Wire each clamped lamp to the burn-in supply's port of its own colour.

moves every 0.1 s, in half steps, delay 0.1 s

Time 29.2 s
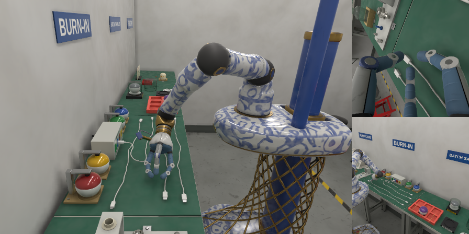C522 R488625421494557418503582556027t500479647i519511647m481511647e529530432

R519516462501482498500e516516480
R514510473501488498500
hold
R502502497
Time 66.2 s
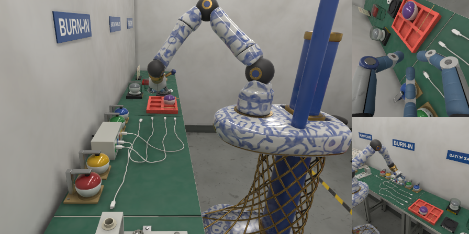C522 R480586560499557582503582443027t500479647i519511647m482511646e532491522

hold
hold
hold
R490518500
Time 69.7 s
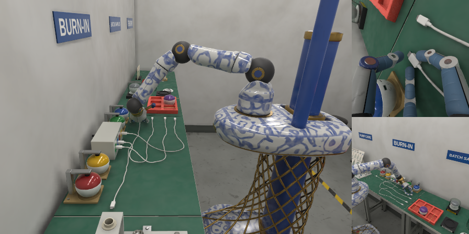C522 R454632564498558582501582442026t500479647i518509647m482510646e509536523

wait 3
Rt500501500m500501500
R502504501t500506500i495498500m505497500
R502506501m505498500
R500508500t500504498i494498498m506498498
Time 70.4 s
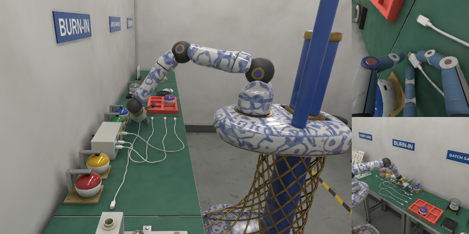C522 R454632564498558582501582442022t500482647i517509647m483509647e509536523

R500508500t500506497i490496496m510496496
R502508501
R502508501t500504499
hold
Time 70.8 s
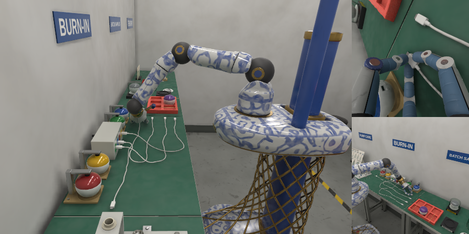C522 R454633564498558582501582442011t500488644i514504645m486504645e508537522

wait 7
R501498503t500502499i491499496m509499496
R501492503t500505498i487497494m513497494
R501486503t500505497i486496493m514496493
R500478500
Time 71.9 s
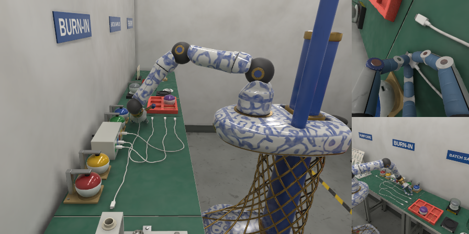C522 R454633564498558582501582442010t500490644i514504645m486504645e509536523

R500470500
R500464500
R500468500
R500476500
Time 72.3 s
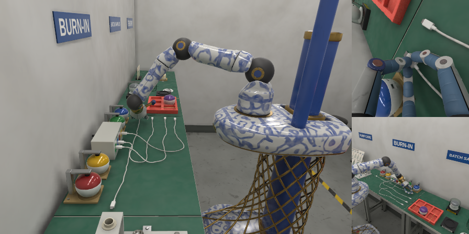C522 R454627565498558582501582442006t500494641i513502645m487502645e510531523

R500486500
hold
hold
hold
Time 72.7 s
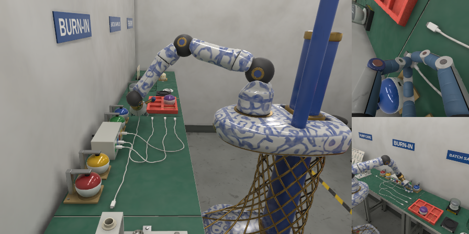C522 R454624565498558582501582442006t500494641i513502645m487502645e510529523

R510492485500492500500
R524482465500484500500
R536474444500474500500
R539472432500468500500
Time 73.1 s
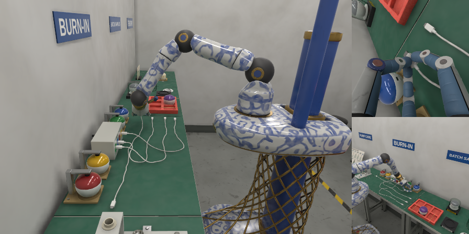C522 R456622561493558581504582442006t500494641i513502645m487502645e511524523

R533478431500464500500
R525484432498462499500e516456487
R514492437498462499500e511470491
R506500441500464500500e505482489
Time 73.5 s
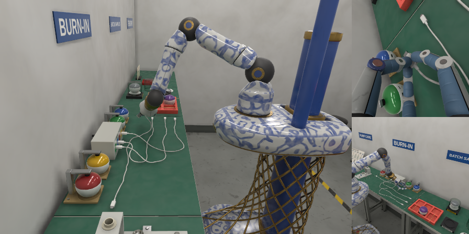C522 R463618546472558577519582446006t500494641i513502645m487502645e515511519

R504502442500464500500
R503502439500462500500
R503502439500462500500
R502502441500462500500
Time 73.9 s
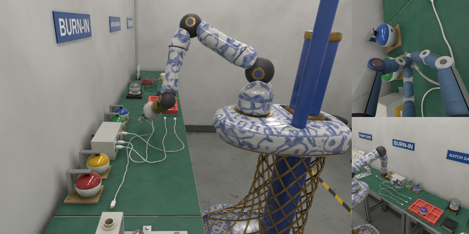C522 R464618531450558564535582454006t500494641i513502645m487502645e516508516

R502500443499464502500
R504500442497462501500
R504502442498462499500e504506522
R502504441500462500500e505518545
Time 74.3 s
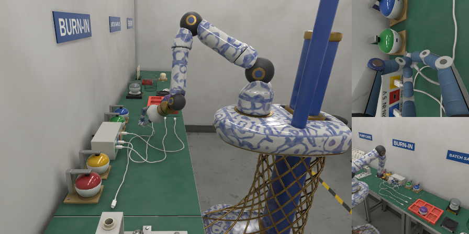C522 R464618518434558548547581465006t500494641i513502645m487502645e517506515

R502502443499462502500e507520543
R501500442499462502500e505510525
R501500442499462502500
R500502444499462502500
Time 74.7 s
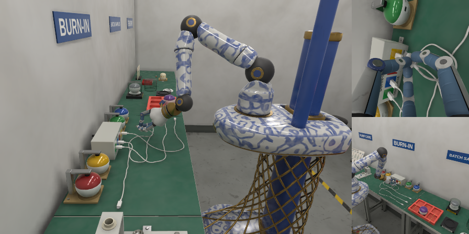C522 R464619505423558528554582479006t500494641i513502645m487502645e517509522

R493506447500462500500
R481512453500464500500
R467518467498468499500
R457522485497476501500
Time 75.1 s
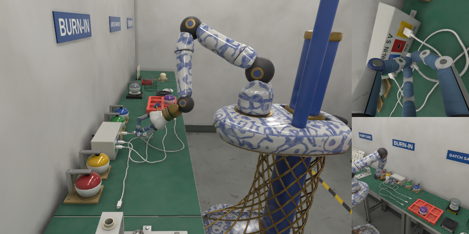C522 R461621493419558507558582495006t500494641i513502645m487502645e517511522

R460520494499486502500
R471514500500492500500
R486506500
R496500502500498500500
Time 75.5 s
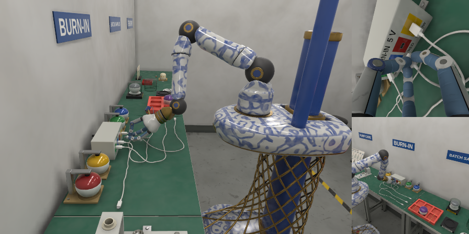C522 R454624491418558499558582500006t500494641i513502645m487502645e516514524

hold
hold
R489500502
R479500505498498499500
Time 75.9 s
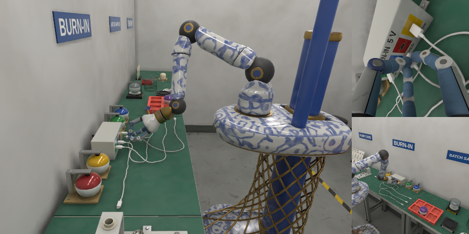C522 R454624492418558498558582501006t500494641i513502645m487502645e516515525

R479500505
R484500506500498500500
R490502500500498500500
R492502497
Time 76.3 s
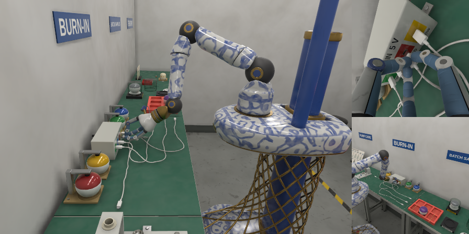C522 R449624493419558497558581501006t500494641i513502645m487502645e516515525

R495502497
R497504498
R497504498
R497502498
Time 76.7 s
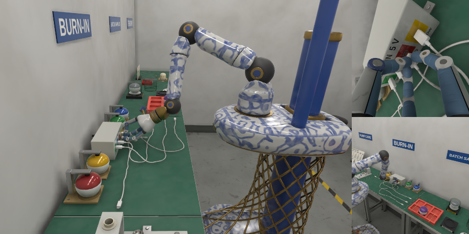C522 R448625492419558496558581501006t500494641i513502644m487502645e516516525

R496500499
R494498501
R494498501
R493500500
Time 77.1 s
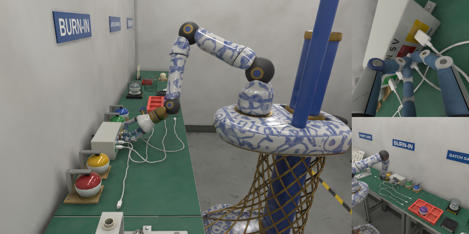C522 R448625492419558496558581501006t500494641i513502644m487502645e516516525

hold
hold
hold
hold
hold
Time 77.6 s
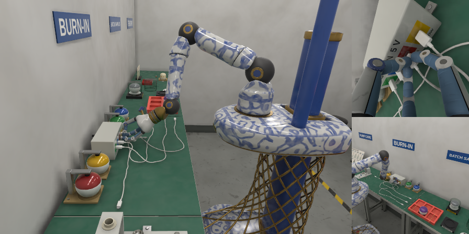C522 R447625492419558496558581501006t500494641i513502644m487502644e516516525

R494500501t500505498i480494489m520494489
R493500500t500506496i478493487m522493487
R490500500t500506497
R488500499m522493487
R486500500t500504498
R486500500
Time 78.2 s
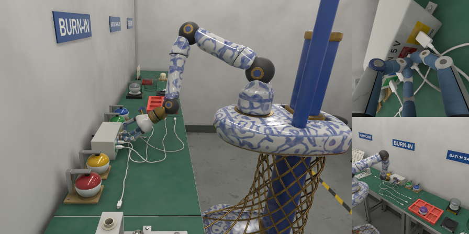C522 R447625492419559496559581501004t500497640i513502644m487502644e516516525

hold
hold
R493500500
hold
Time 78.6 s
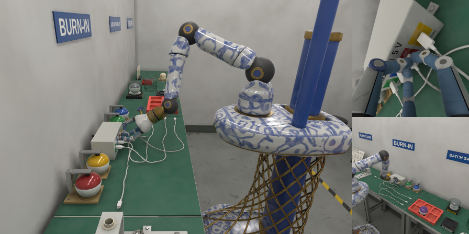C522 R446625492419559496559581501004t500497640i513502644m487502644e515516524

Ri478494487
R488500499
R486500500
hold
Rm522493487
R491502499t500503498e497500491
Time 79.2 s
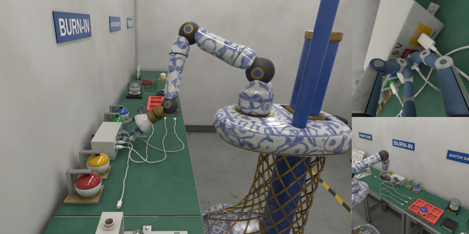C522 R446625492419559496559581501003t500497640i513502644m487502644e515516524

R496502499t500502499i483494491m517494491
R497500501t500501499i494498497m506498497
R497500501t500500499i500501500m500501500
Rt500499500i501501500m499501500
